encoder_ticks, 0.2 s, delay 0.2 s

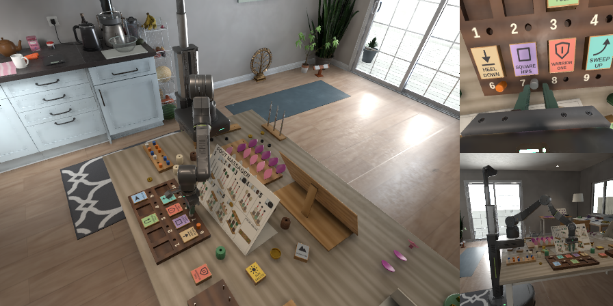R joints 28 67 59 0 53 62, 592 -361 64, 0 0 -100, -100 0 0, 26. Torso joints 532. Base. Camera 1301 -629 1042, -63 42 -65, 53 84 3
2369,2814,2723,2045,2653,2754,26,532,0,0,2048

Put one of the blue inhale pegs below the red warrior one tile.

2409,2699,2913,2045,2578,2712,28,532,0,0,2048
